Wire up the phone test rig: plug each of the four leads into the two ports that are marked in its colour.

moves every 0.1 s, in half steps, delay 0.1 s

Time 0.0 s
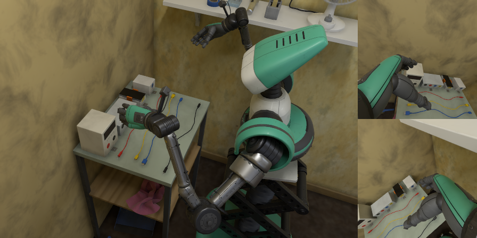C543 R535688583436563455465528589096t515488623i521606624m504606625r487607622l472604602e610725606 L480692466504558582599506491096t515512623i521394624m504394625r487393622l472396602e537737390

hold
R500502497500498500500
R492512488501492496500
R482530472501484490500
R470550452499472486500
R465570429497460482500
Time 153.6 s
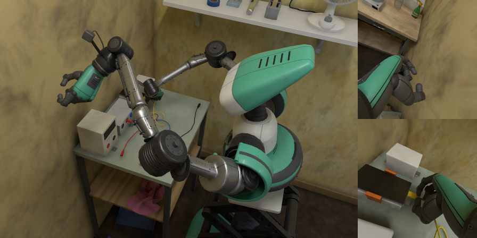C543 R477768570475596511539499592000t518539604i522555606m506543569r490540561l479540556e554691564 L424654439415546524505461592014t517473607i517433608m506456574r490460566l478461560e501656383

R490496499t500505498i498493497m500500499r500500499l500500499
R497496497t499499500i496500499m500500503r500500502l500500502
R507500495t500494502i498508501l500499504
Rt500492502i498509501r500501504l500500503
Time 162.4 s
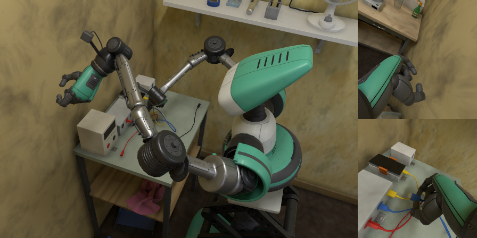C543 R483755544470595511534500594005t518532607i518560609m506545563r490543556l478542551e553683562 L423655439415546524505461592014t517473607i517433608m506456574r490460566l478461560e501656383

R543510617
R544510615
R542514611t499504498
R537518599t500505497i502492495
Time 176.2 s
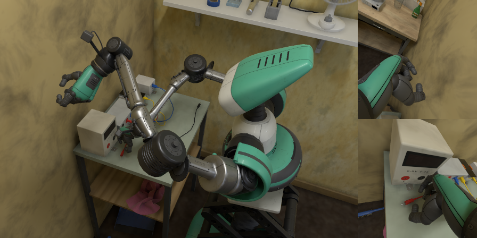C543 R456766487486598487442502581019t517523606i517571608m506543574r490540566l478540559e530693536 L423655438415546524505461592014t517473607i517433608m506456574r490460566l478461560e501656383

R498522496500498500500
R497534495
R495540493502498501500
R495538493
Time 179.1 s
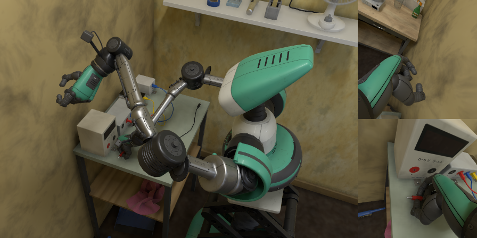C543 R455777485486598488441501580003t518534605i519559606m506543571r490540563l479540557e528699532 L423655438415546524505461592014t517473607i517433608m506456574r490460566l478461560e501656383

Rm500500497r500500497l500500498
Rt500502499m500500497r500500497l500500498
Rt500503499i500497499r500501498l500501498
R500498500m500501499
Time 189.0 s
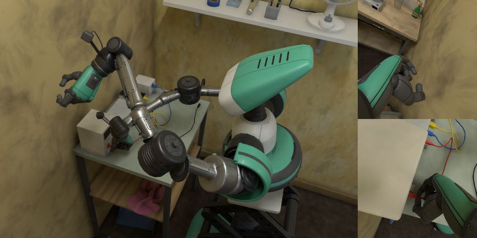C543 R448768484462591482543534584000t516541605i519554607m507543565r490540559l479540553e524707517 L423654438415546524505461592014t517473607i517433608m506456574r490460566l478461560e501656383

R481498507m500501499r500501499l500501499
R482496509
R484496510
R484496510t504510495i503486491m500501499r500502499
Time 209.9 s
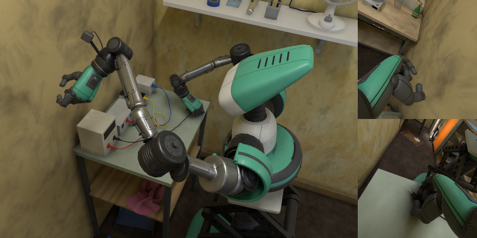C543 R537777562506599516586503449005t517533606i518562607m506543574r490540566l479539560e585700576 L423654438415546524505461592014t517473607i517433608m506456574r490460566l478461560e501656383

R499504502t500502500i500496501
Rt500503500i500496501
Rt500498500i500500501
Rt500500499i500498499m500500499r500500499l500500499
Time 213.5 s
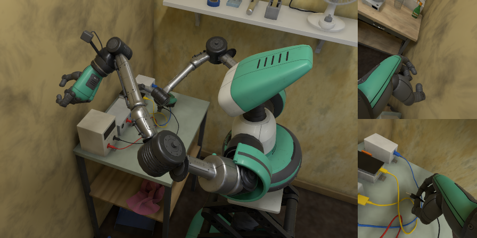C543 R493757544486598516541491591000t517537606i519557607m506545564r490543556l478542551e554685563 L423655438415546524505461592014t517473607i517433608m506456574r490460566l478461560e501656383

R439508402500484500500t501506497i501493496e429498430
R453518398t501507497i501492496m500500499r500500499e429492417
R461524400t501508496i502491495e436500415
R471532416
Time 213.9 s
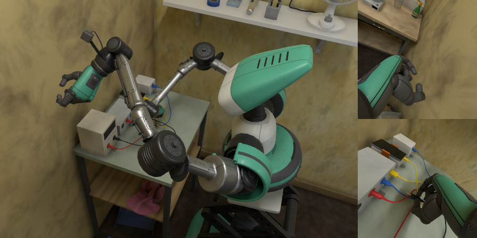C543 R481760524486598515532491594000t517537606i518557608m506545563r490543556l478542551e538685548 L423655439415546524505462592014t517473607i517433608m506456574r490460566l478461560e501656384

R478534432t501509496i502491495
R486530457
R492520475t501507496i501492495
R496510489t501504498i501494497
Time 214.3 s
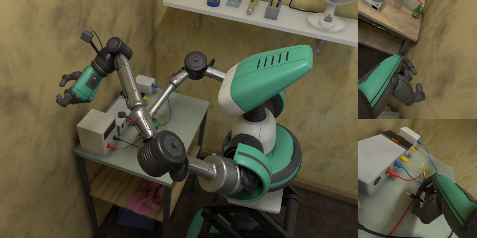C543 R477766511486598515532491594000t518537606i519557608m506545563r490543556l478542551e530689535 L423655438415546524505461592014t517473607i517433608m506456574r490460566l478461560e501656384

R500502497499498502500t500503498i500495497
hold
R502498501m500500501
Rr500500501
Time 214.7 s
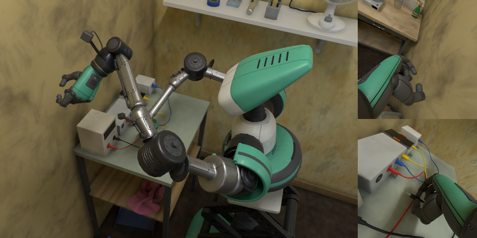C543 R477767511485598514531491595000t517536606i518556608m506545563r490543556l478542551e529690535 L423655438415546524505461592014t517473607i517433608m506456574r490460566l478461560e501656384

hold
R494500500
R486498504
R474498509502502501500
R463498513
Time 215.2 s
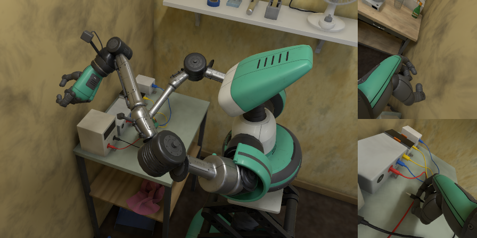C543 R475767511485598514531492595000t517536606i518556608m506545563r490543557l478542551e529690534 L423655438415546524505461592014t517473607i517433608m506456574r490460566l478461560e501656383

R456498515502502501500
R453498515500502500500
R454498514500502500500
R458498512502502501500
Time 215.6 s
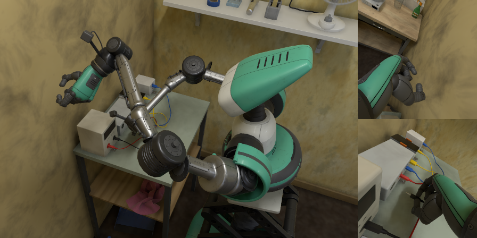C543 R467767514485598515533491594000t517536606i518556608m506545563r490543557l478542551e527692530 L423655438415546524505461592014t517473607i517433608m506456574r490460566l478461560e501656383

R468498510t501504499
R479498506
R485500506
R488500505
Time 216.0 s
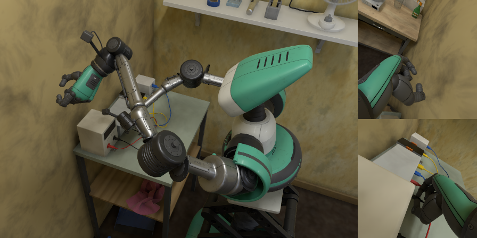C543 R460767516485598515534490594000t518536606i518556608m506545563r490543557l478542551e526694526 L423655438415546524505461592014t517473607i517433608m506456574r490460566l478461560e501656384

R491500505
R492498504i501495497
R493498502t501506497i501494496r500500499
Rt501507497i501493496m500500499
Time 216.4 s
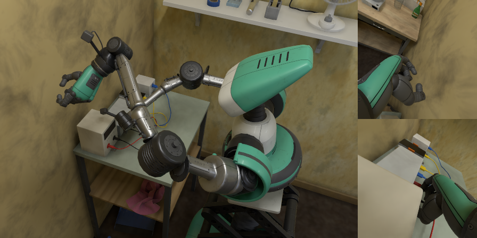C543 R458767517485598515534490594000t517536607i519556608m506545563r490543557l478542551e525694525 L423654438415546524505461592014t517473607i517433608m506456574r490460566l478461560e501656384

R499500502t501508496
Ri502492495
Rt502510495i502491495
hold
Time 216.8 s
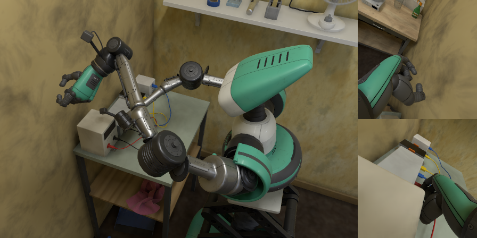C543 R458766517485598515534490594000t517536607i519556608m506545563r490543556l478542551e525694525 L423655438415546524505461592014t517473607i517433608m506456574r490460566l478461560e501656384

R497500500500500503500
R497500500504498511500
R497500500506498518500
R497500500508498522500
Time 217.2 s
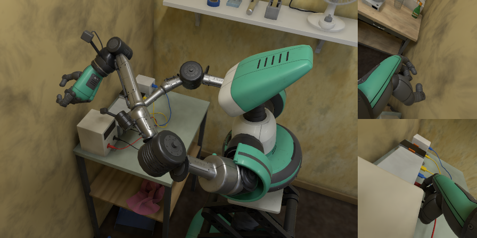C543 R458767517482597516534491594000t518536607i519557608m506545563r490543556l478542551e526694526 L423654438415546524505461592014t517473607i517433608m506456574r490460566l478461560e501656384

R496500502508498522500
R496498502506498515500
hold
hold
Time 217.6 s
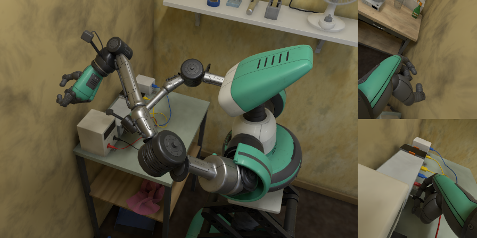C543 R457767517469593521534491594000t517537607i519557608m506545563r490543556l478542551e526693528 L423654438415546524505461592014t517473607i517433608m506456574r490460566l478461560e501656384

hold
hold
R496498502t503516490i503484489m500500501r500500501l501500501
R490496502t504524482i505477481
R486496504t505527479i506475478
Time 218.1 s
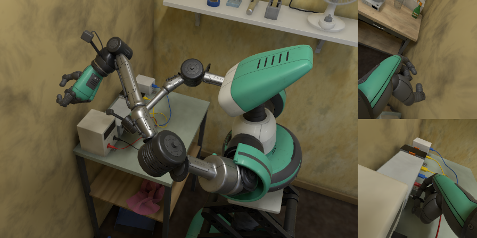C543 R457767517468592521534491594000t517537607i519557608m506545563r490543556l478542551e526693528 L423654438415546524505461592014t517473607i517433608m506456574r490460566l478461560e501656383

R482496506t506527479i507474478r499500499
R482496506t506527480l500500499
R479494506m500500499
R478496508
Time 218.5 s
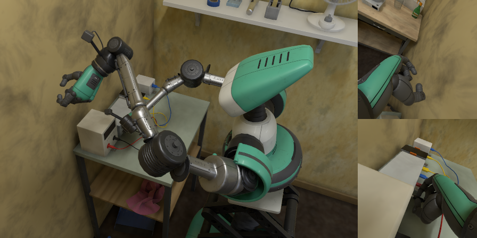C543 R456767517469593521534490594000t516538606i518557608m506545563r490543557l479542552e526694527 L423654438415546524505461592014t517473607i517433608m506456574r490460566l478461560e501656384

R482496506
Ri507473476
R489498504
hold
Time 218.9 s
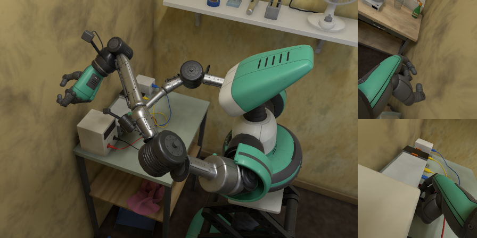C543 R454766518468593521534491594000t514539606i518558609m507545563r489542556l478542551e526694526 L423654438415546524505461592014t517473607i517433608m506456574r490460566l478461560e501656384

Rt506520487i505478483
R493498502t502507496i502491495
R498500499t500499500i500501500
Rt500499500
R501500498t500498500i499502500
R511498496t500497500i500502500
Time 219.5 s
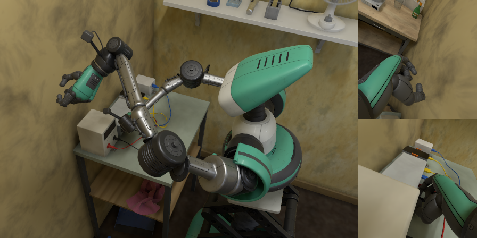C543 R454766518468592521534491594000t514538606i518559609m507545563r489542556l478542551e526694526 L423654438415546524505461592014t517473607i517433608m506456574r490460566l478461560e501656383

R522496492t500494501i499505500m500500502r500499501l500499501
R527496489t502494501i500505499m500499506r501497503
R529496490i500503499m500500507r500498506l501498505
R521498494t502498500m500500506r500499505l501499504
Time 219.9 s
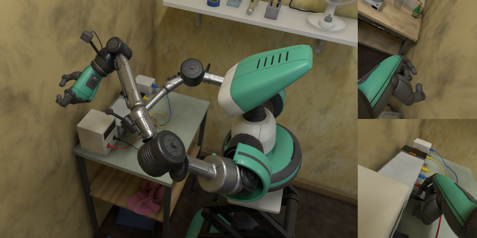C543 R457766517468592521534491594006t515533606i518563609m507544565r490541557l478541551e526692528 L423655438415546524505461592014t517473607i517433608m506456574r490460566l478461560e501656383

Rm500500506
Rt501499500i500499500r500500502l501498503
Rr500500502l501499503
R501498498r500500502
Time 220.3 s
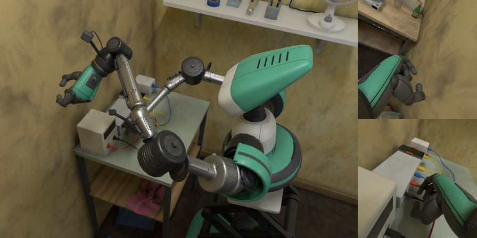C543 R460766516468592521534491594008t517531606i518564608m507544573r490540562l479539556e527692529 L423655438415546524505461592014t517473607i517433608m506456574r490460566l478461560e501656383

R504492498m500500501r500500502
R508480496r500500502l500500501
R515464494l500500501
R525450492
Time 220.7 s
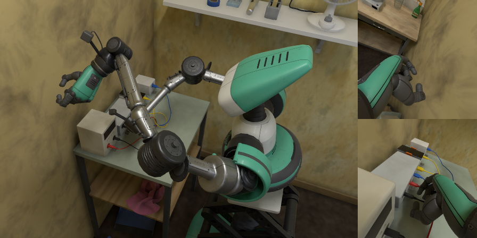C543 R460764515468592521534491594009t517530607i518564608m507544574r490540565l479539558e527690530 L423655438415546524505461592014t517473607i517433608m506456574r490460566l478461560e501656383

R543442486497502500500
R561436480494502498500
R573430475494500498500e529438527
R580426473494500498500e537412512 Le500500500
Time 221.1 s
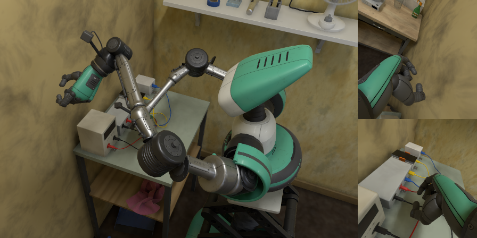C543 R468753513468593519534492594009t517530607i518564608m507544574r490540566l479539559e531683535 L423655438415546524505461592014t517473607i517433608m506456574r490460566l478461560e501656383

R583422473494500498500e546394502
R583420473493502496500e551400498
R576418475493502496500l500500501e556406495
R570424475493502496500e552428500
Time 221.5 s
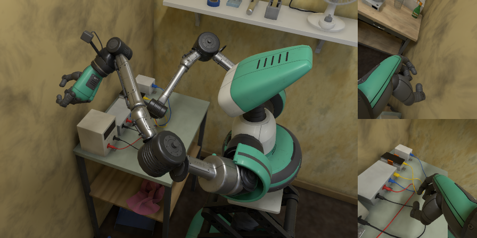C543 R485738507468594515533496594009t517530607i518564608m507544574r490540566l479539559e539664536 L423655438415547524505461592014t517473607i517433608m506456574r490460566l478461560e501656384

R555442481494502498500e540454505
R536460488e530468502
R518480494497500497500e518478497
hold
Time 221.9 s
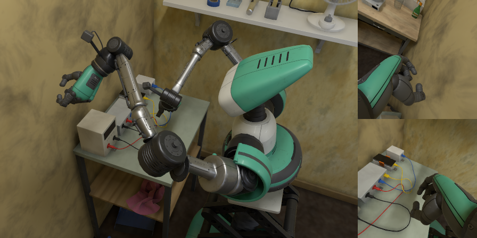C543 R496725503469594511534500594009t517530607i518564608m507544574r490540566l479539560e548653536 L423654438415546524505461592014t517473607i517433608m506456574r490460566l478461560e501656383

R500498500
hold
hold
hold
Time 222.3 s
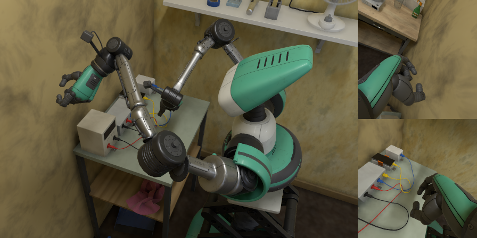C543 R497724502470595511534500594009t517530607i518564608m507544574r490540566l479539560e549652536 L423655438415546524505461592014t517473607i517433608m506456574r490460566l478461560e501656383

hold
hold
hold
hold
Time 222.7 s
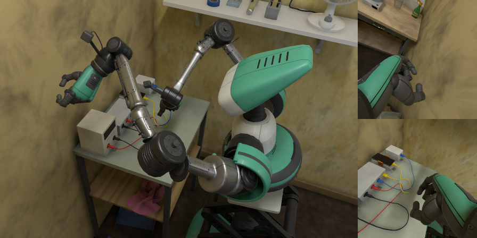C543 R497724502470595511534500594009t517530607i518564608m507544574r490540566l479539560e549652536 L423655438415546524505461592014t517473607i517433608m506456574r490460566l478461560e501656383

hold
hold
hold
hold
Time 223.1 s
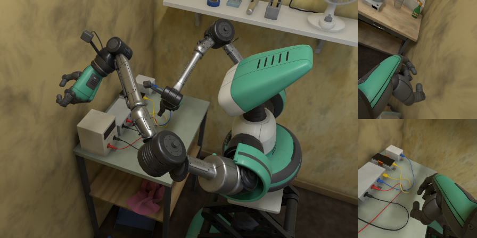C543 R497724503470595511534500594009t517530607i518564608m507544574r490540566l479539560e549652536 L423655438415546524505461592014t517473607i517433608m506456574r490460566l478461560e501656383

done
